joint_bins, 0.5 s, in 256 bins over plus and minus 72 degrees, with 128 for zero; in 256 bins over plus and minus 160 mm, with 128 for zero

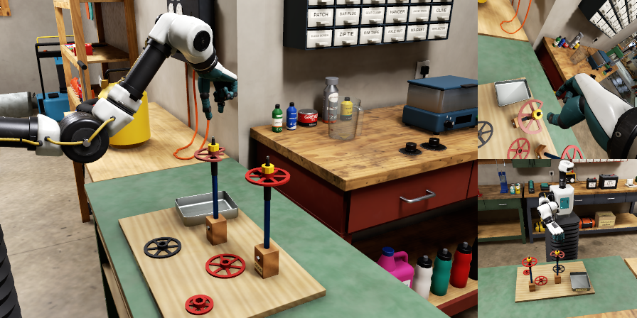R joints 72 7 70 25 -104 -22, 666 -234 383, 5 2 -100, 87 50 5, 27, tips 15 17 124, 15 76 126, 6 44 74, -10 40 66, -21 39 60. Torso joints 332. Base. Camera 129 -1136 650, 52 78 -35, 83 -56 -1

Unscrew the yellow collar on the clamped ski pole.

128 129 129 126 125 130 71 128 128 128 128 128 128 128 128 128 128 128 128 128 128 128 128 128 128 128
